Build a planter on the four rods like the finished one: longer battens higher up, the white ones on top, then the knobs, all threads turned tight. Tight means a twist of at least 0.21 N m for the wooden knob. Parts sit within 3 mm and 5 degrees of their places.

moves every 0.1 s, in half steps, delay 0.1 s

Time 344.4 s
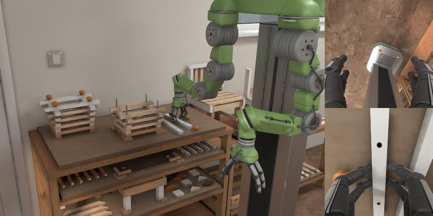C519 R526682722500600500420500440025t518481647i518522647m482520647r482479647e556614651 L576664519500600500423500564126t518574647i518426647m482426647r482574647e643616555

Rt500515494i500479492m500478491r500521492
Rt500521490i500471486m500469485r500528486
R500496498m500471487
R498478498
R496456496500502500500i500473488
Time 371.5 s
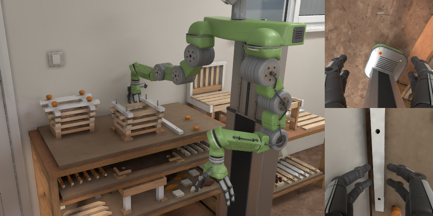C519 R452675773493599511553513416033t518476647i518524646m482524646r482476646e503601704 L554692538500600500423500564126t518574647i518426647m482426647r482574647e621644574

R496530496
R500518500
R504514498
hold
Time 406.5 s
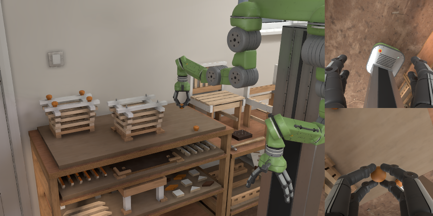C519 R530655717500600501600500498007t519488645i518511646m482509645r482491645e571594651 L600670512500600500423500564126t518574647i518426647m482426647r482574647e667622547

R472460453500462500500
R472460455498462500500
R472460455498464500500e493488484
R472460455498464500500e493498484
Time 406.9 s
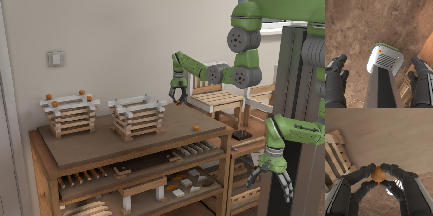C519 R523646706500600501595500530007t519488645i518511646m482509645r482491645e570590645 L600670512500600500423500564126t518574647i518426647m482426647r482574647e667622547

R472460455500462500500e491502486
R472462455500462500500e492504488 Le500500500
R472464455498462500500m501492497r501510496e490498488
R472468455498462500500e490492488
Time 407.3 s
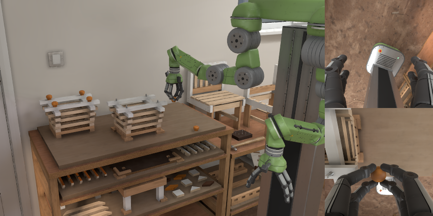C519 R516638696500600501583500555007t519488645i518511646m482509645r482491645e569590642 L600670512500600500423500564126t518574647i518426647m482426647r482574647e666623547

R472472455500464500500e492492488
R472478455500464500500e491494486
R472482455498462500500e492494488
R474488457498464500500e492498488
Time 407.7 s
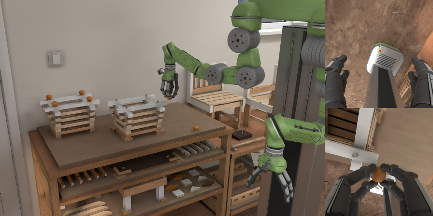C519 R511632688500600501567500574007t519488645i518511646m482509645r482490646e567589639 L600670512500600500423500564126t518574647i518426647m482426647r482574647e667622547

R479492465500470500500e494500490
R487494474500480500500
R493496486500490500500
hold
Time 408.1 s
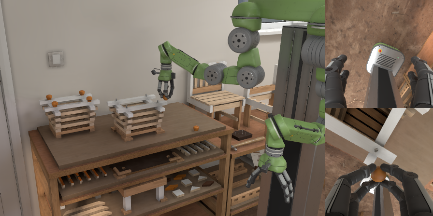C519 R505630679500600500546500589007t519488645i518511646m482509645r482490646e566589637 L600670512500600500423500564126t518574647i518426647m482426647r482574647e667622547

hold
Ri501487495m501492497r501510496
Ri501487494m501492496r501510496
Ri501488494m501492496r501510496
Ri501488495m501492497r501510496
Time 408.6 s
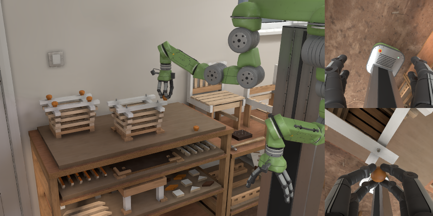C519 R505630679500600500545500589007t519488645i518511646m482509645r482490646e566588637 L600670512500600500423500564126t518574647i518426647m482426647r482574647e667622547

R504498498i501488495m501492497r501511496
Ri501488496m501492497r501511496
Rt499507497i501488495m501492496r501511495
Ri501488495m501492496r501511495
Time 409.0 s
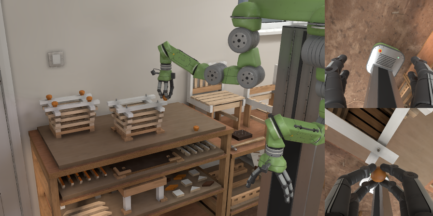C519 R505630679500600500545500589007t519488645i518510646m482509645r482490646e566589636 L600670512500600500423500564126t518574647i518426647m482426647r482574647e667622547

Ri501488494m501492496r501511495
R492498504i501488495m501492497r501510496
R475498515i501488495m501492497r501510496
R461500521i501488495m501492497r501510496
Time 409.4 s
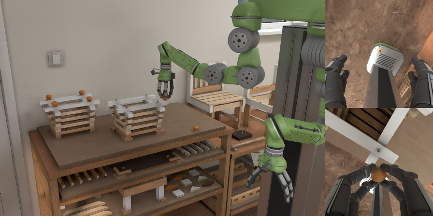C519 R504630679500600500545500589006t519488645i518510646m482509645r482490646e565588637 L600670512500600500423500564126t518574647i518426647m482426647r482574647e667622547

R457500524i502488495m502492497r502511496e463486523
R467500517i502488495m502492497r502511496e473486517
R480498511500500502500i502488495m502492497r502511496e484490511
R492502504i502488495m502491497r502511495e494494504
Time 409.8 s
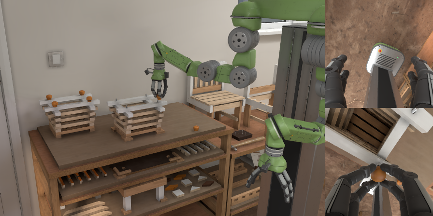C519 R496630683501600500545500589006t519488645i518510646m482509645r482490646e557586642 L600670512500600500423500564126t518574647i518426647m482426647r482574647e667622548

R500506500i502488495m502491497r502511495e500498500
R502510498i502488495m502491497r502511495e502504498
R502510500i502488495m502491496r502511495e502506500
R502510500i502488495m502491496r502511495e502506500
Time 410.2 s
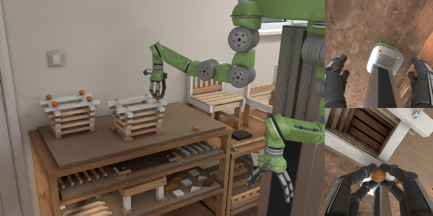C519 R494631684500600500545500589006t519488645i518510646m482509646r482490646e557585642 L600670512500600500423500564126t518574647i518426647m482426647r482574647e667622548

R502510500t498507498i502488495m502491496r502511495e502508498
R502508500i502488495m502491496r502511495e502506500
R502504498i502488495m502491496r502511495
Ri502488495m502491496r502511495
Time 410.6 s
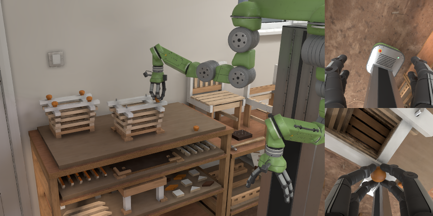C519 R494634684500600500545500589006t519488646i518510646m482509646r482490646e557586642 L600670512500600500423500564126t518574647i518426647m482426647r482574647e667622547

Rt499507497i502488495m502491496r502511495
Ri502488495m502491496r502510495
R502500500500518500500t499509496i502484493m502487494r502514494
R502500500500550500500t499510495i502483492m502486493r502515493
R502500500500578500500i502483492m502486493r502515493
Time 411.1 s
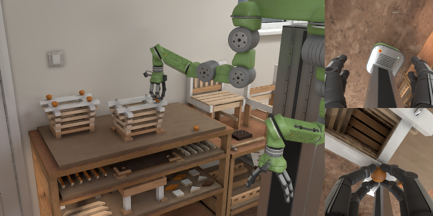C519 R494634684500600500550500587006t519488646i518510646m482510646r482491646e557587642 L600670512500600500423500564126t518574647i518426647m482426647r482574647e667622547

R502500500500596500500i502484492m502486493r502515493
R502500500500602500500i502484492m502486494r502515493
R502500500500606500500t499510496i502484493m502486494r502515493
R502500500500606500500i502484493m502487494r502515493
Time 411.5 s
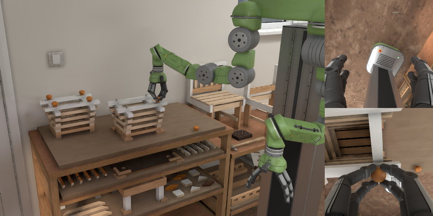C519 R494634684500600500593500538006t519488645i518510646m482509645r482491646e556590643 L600670512500600500423500564126t518574647i518426647m482426647r482574647e667622547

R502500500502606500500i502484493m502486494r502515493
R502500500502606500500i502484493m502486494r502515493e496512500
R502500500500606500500i502484493m502486494r502515493e498504502
R502500502500606500500i502484492m502486493r502515493e498500502
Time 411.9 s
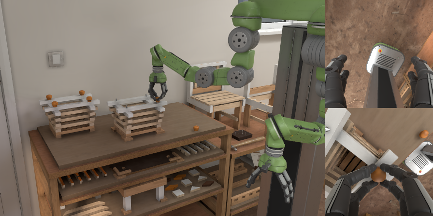C519 R494634684500600501592501461006t519488645i518510646m482509645r482491646e556594643 L600670512500600500423500564126t518574647i518426647m482426647r482574647e667622547

R504500502500606500500i502484492m502486493r502515493e500500500
R504500502500606500500i502484492m502486493r502515493e500498500
R504500502500608500500i502484493m502486494r502515493
R504498502500606500500i502484493m502486494r502515493e498502502
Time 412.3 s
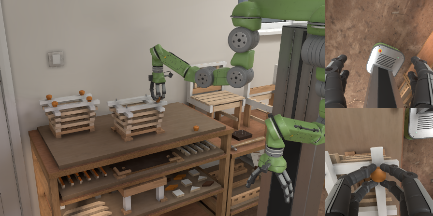C519 R494634684500600500536500407006t519488645i518510646m482509645r482491646e556594643 L600670512500600500423500564126t518574647i518426647m482426647r482574647e667622547

R504498500500606500500i502484493m502486494r502515493e500498500
R504500500500606500500i502484492m502486493r502515493e500498500
R506500500500606500500i502484492m502486493r502515493e500500500
R506498500500606500500i502484492m502486493r502515493e500500500
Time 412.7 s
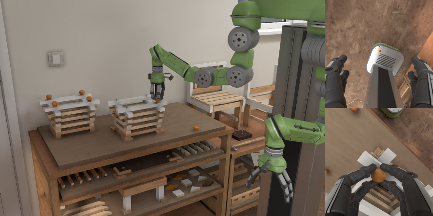C519 R494634684500600500459500409006t519489645i518510646m482509646r482491646e555594643 L600670512500600500423500564126t518574647i518426647m482426647r482574647e667622548

R506498500500608500500i502484492m502486493r502515493e500500500
R506498500500608500500i502484492m502486493r502514493e500500500
R506500500500606500500i502483492m502486493r502514493e500500500
R504498498500606500500i502483493m502485494r502514494e502500500
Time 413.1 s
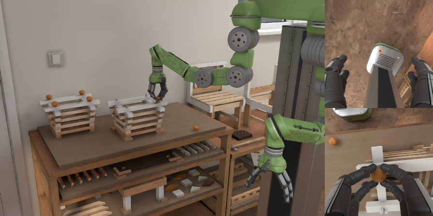C519 R494634684500600500410500456006t519489645i518510646m482510645r482491646e555594643 L600670512500600500423500564126t518574647i518426647m482426647r482574647e667622548

R504498498500606500500i502483493m502485494r502514494e502500500
R504498498500606502500i502483493m502485494r502514494e502500500
R504500498500606502500i502483492m502485493r502514493e502502500
R504500498500606500500i502483492m502485493r502514493e500502500
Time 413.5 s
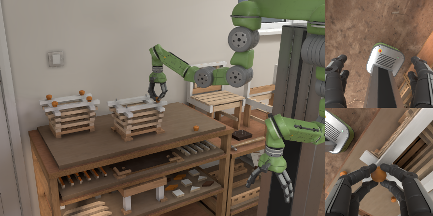C519 R494634684500600500410500543006t519489645i518510646m482510646r482491646e555594643 L600670512500600500423500564126t518574647i518426647m482426647r482574647e667622548

R504498498500606500500i502483492m502485493r502514494
R504498498500600500500i502483492m502485493r502514494
R504498498500590500500i502483492m502485493r502514494
R504498498500566500500i502483492m502485493r502514493
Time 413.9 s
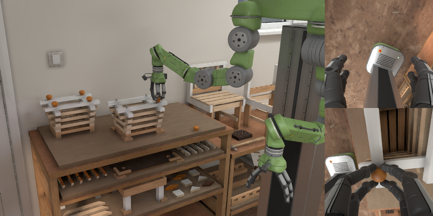C519 R494634684500600500465500594006t519489645i518510646m482509646r482491646e555596643 L600670512500600500423500564126t518574647i518426647m482426647r482574647e667622548

R504498498500530500500i502483492m502486493r502514493
Ri502483492m502486493r502514493
R502498498500500500500i502483492m502486493r502514494
Ri502483492m502486494r502514494
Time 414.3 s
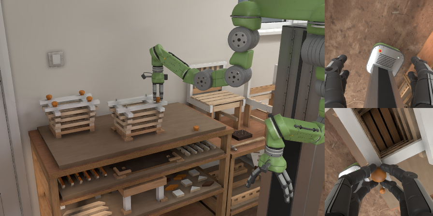C519 R494634684500600500494500600006t519489645i518510646m482509645r482491646e554598644 L600670512500600500423500564126t518574647i518426647m482426647r482574647e667622548

Ri502483492m502486494r502514494
Rt499505498i501491496m501493497r501507497
Rt500499500i500499500m500499500r500501500
R504498498500498500500i500501500m500501500r500499500
Rt500498500i500501500m500501500r500499500
R502500500500480500500t500498500i500501500m500502500r500498500e504490498 Le500502500
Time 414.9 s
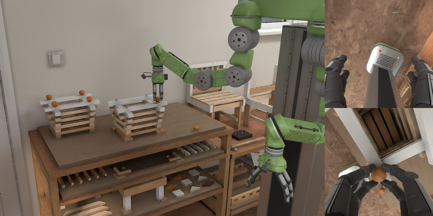C519 R494634684500600500494500600009t519487646i518512647m482511646r482490646e554598644 L600670512500600500423500564126t518574647i518426647m482426647r482574647e667622548

R502500500500450500500t500497500i500502500m500502500r500497500
R502500498500422500500t500494500i500506500m500507500r500493500
R502498498500402500500t499494501i500506500m500508500r500492500
R502498500500392500500i500506499m500508500
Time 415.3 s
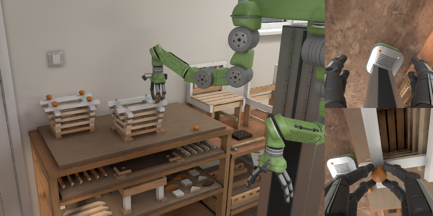C519 R494635684500600500461500592016t519484646i518516647m482514646r482486646e555595643 L600670512500600500423500564126t518574647i518426647m482426647r482574647e667622548

R502498500500390500500t500500501i500502499m500504500r500497500
R502496500500390500500t500501500i500499500m500500501
R504496498498390500500i500499500r500501500e506474498 Le500502500
R504498498498390500500i500499501
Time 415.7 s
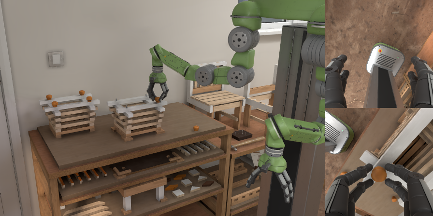C519 R494634684500600500403500525023t519481647i518520646m482520647r482480646e556592643 L600670512500600500423500564126t518574647i518426647m482426647r482574647e667622547

R502498500500390500500m500499500
R502498498500390502500
R502498498500390500500
R502498500500388500500e504474498 Le500502500
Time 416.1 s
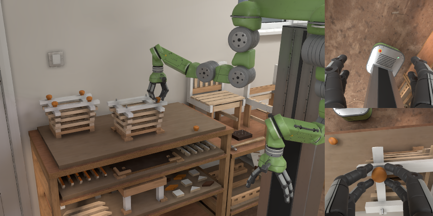C519 R494635684500600500416500446022t518481646i518519647m482519647r482481646e557587642 L600670512500600500423500564126t518574647i518426647m482426647r482574647e667622547

R502498500500388500500
R504498498500390500500e502492498
R502496498500390500500
R502498500500390500500e500500500
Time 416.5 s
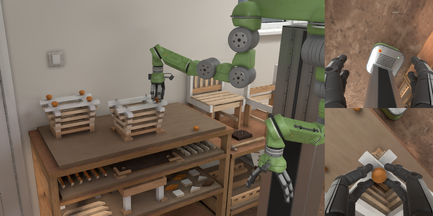C519 R494635684501600500484500401022t518481646i518519647m482519647r482481646e557583642 L600670512500600500423500564126t518574647i518426647m482426647r482574647e667623547

R502498500500390502500e500504500
R502498498500390502500e502506500
R502496498500390500500e500500500
R504498498500388500500e500502500
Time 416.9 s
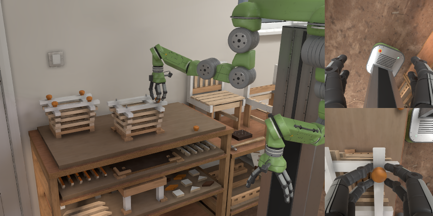C519 R494634684500600500561500421022t518481646i518519647m482519647r482481646e557583642 L600670512500600500423500564126t518574647i518426647m482426647r482574647e666623547

R502498500500388500500e500502500
R502500500500390500500
R502498498500390500500e500502500 Le500498500
R502498498500390502500
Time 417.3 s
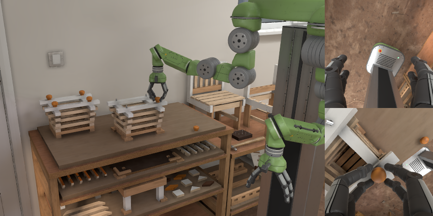C519 R494635684500600500600500492022t518481646i518519647m482519647r482481646e557583642 L600670512500600500423500564126t518574647i518426647m482426647r482574647e666623547

R502498500500388502500e502502500
R504498500500388500500e500502500
R504496498500390500500e500500500
R502498498500396500500
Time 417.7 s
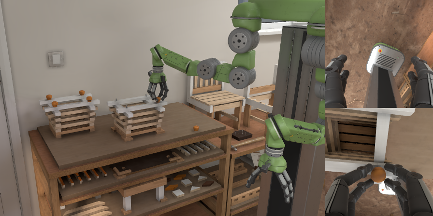C519 R494634684500600500573500568022t518481646i518519647m482519647r482481646e557583642 L600670512500600500423500564126t518574647i518426647m482426647r482574647e666623547

R502498500500406500500e500492500
R502498500500432500500e500502500
R502498498500468502500 Le500494500
R502498498
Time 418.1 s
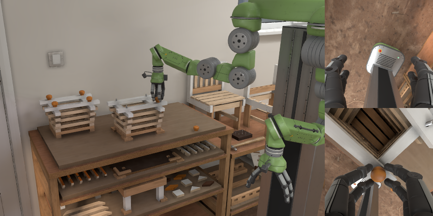C519 R494634684500600500525500597022t518481646i518519647m482519647r482481646e557583642 L600670512500600500423500564126t518574647i518426647m482426647r482574647e666623547

R502498498500500500500
hold
hold
Rt500505500i500494500m500494500r500504500
R502498500500502500500
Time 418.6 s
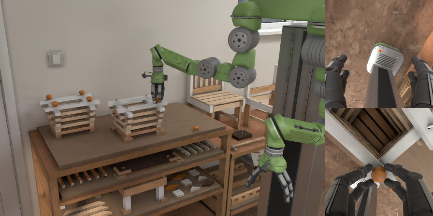C519 R494635684500600500522500598022t518481646i518519647m482519647r482481646e558582642 L600670512500600500423500564126t518574647i518426647m482426647r482574647e667622547

Rt500505500i500494500m500494500r500505500
Ri500494499m500494499r500505500
R504498498500502500500t500499500i500499499m500499499r500505500
Rt500503499i500496498m500496498r500503499
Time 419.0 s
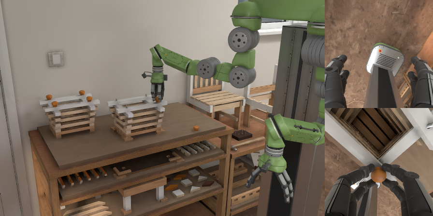C519 R494635684500600500523500597013t518485647i518514647m482514647r482485647e557582642 L600670512500600500423500564126t518574647i518426647m482426647r482574647e667622547

Rt500508497i500489496m500490496r500509496
R502498500500506500500t500513495i500482492m500483493r500515493
R502496500500534500500t500511495i500483493m500486494r500514494
R502496498500564502500i500484493m500486494r500514494
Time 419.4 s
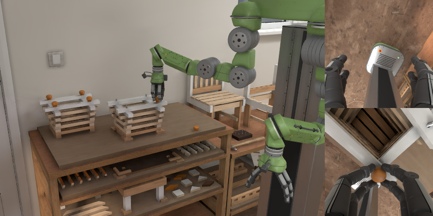C519 R494635684500600500525500597008t519488646i518512646m482510645r482488646e557583642 L600670512500600500423500564126t518574647i518426647m482426647r482574647e667622547

R502496498502588502500t499506498i500488495m500491496r500510496
R502496498500602500500t499506498i500488495m500490496
R502496498500608500500t499507497i500486494m500489495r500512495
R502496498500610500500t499509496i500484493m500487494r500514494
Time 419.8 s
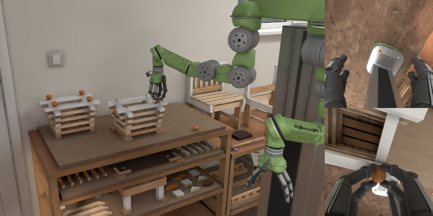C519 R494635684500600500569500573005t519489645i518511646m482508645r482488646e557586642 L600670512500600500423500564126t518574647i518426647m482426647r482574647e667622547

R502496500500610500500i500484492m500486493r500515493
R502496500500610500500
R502496500502608500500t499509496
R502496500502610500500
